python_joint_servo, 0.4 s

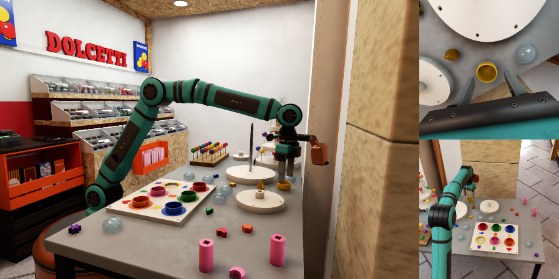R joints -21 28 75 0 77 21, 869 306 835, 0 0 -100, 0 100 0, 64. Camera 1222 -545 1101, -64 75 -15, 76 65 1
arm.servo_j([-0.362, 0.485, 1.314, -0.001, 1.342, 0.362])
arm.gripper.move(0.064)

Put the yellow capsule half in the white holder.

arm.servo_j([-0.360, 0.486, 1.317, 0.000, 1.338, 0.361])
